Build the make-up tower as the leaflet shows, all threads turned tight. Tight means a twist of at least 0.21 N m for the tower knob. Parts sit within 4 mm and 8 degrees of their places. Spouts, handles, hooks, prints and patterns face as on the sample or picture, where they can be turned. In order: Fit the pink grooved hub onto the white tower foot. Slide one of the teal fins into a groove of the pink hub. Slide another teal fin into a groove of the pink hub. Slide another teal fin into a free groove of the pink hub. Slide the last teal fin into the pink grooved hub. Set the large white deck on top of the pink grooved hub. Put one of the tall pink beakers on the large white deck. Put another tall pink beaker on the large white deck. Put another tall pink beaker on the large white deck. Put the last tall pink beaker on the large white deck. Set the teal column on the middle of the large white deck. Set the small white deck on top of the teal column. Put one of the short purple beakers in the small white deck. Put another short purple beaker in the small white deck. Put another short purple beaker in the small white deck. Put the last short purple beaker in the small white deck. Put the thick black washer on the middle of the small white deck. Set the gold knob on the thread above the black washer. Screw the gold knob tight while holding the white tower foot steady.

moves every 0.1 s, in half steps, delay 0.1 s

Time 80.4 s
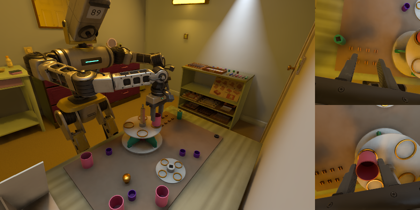C527 R504600410500600500434499425043e436551389 L517590458529591469428500431042e503557545

R500510500
hold
hold
hold
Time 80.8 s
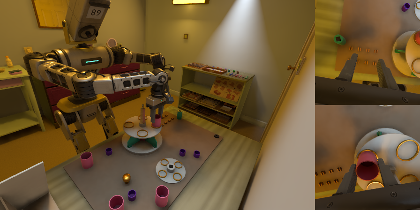C527 R504602410500600500434499425043e436552389 L517590458529591469428500431042e503557545

R500500500500500500509
hold
hold
hold
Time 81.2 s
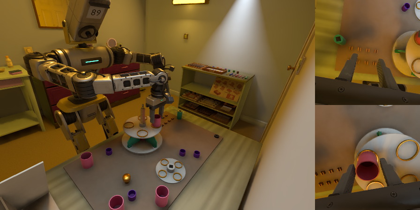C527 R504602410500600500434499425052e436552389 L517590458529591469428500431042e503557545

R500492500
R502476499
R507458490499500498500
R516446475495500494500
R528460451491500489500
